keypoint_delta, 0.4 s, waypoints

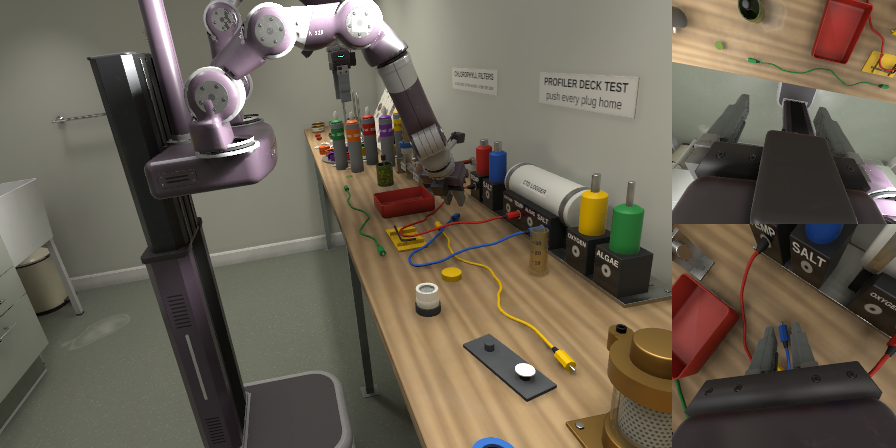R 248 379 1041, 35 80 49, 81 1 -59, 22. L 4 124 1316, 0 100 0, 13 0 -99, 94. Base. Camera 1293, -5 36 93, 99 13 0

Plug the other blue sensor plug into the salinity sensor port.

R498507503489500509512500492 L499500499 B500500500
